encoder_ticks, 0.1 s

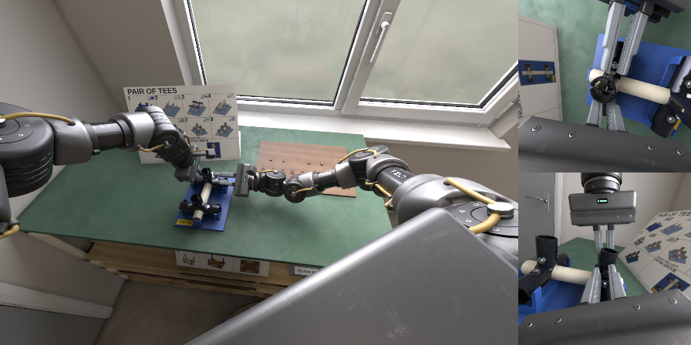R joints 50 37 -101 84 32 16 -144, 587 -85 82, 53 85 0, 77 -48 43, 15. L joints 94 -6 -125 67 -44 10 -133, 620 -34 83, 18 -20 -96, -82 51 -26, 8. Torso joints 765. Base. Camera 120 -32 656, 57 -27 -77, -43 -90 0
2617,2464,902,3002,2408,2227,411,15,3123,1983,628,2806,1543,2162,532,8,765,0,0,2048

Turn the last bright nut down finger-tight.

2595,2467,947,3003,2375,2237,571,10,3123,1983,628,2806,1544,2162,532,0,765,0,0,2048
